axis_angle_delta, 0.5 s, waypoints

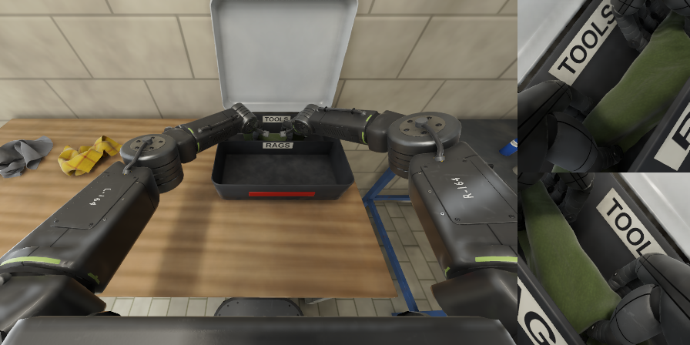R 705 -111 24, 5 1 -100, 96 28 6, 15, tips 13 27 104, 17 56 105, 4 53 104, -10 54 102, -23 56 92. L 708 5 24, 5 -1 -100, -94 34 -5, 14, tips 14 -28 104, 18 -54 105, 3 -54 105, -11 -54 102, -24 -55 92. Base. Head 0 52. Camera 130 -1 548, 61 0 -79, 0 -100 0

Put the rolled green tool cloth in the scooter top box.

right position: -0.3 0.0 0.0; rotation: -0.38 0.17 0.91 0.2; gripper: 4.0; thumb: -0.1 -1.4 0.0; index: 0.0 0.8 0.0; middle: 0.0 0.9 0.1; ring: 0.0 0.8 0.0; little: 0.0 0.8 0.0
left position: -0.3 0.1 0.0; rotation: -0.52 0.59 -0.62 0.1; gripper: 3.6; thumb: -0.2 1.3 0.1; index: 0.0 -0.7 0.0; middle: 0.0 -0.7 0.0; ring: 0.0 -0.8 0.0; little: 0.0 -0.8 0.0
base: 0.0 0.0 0.0
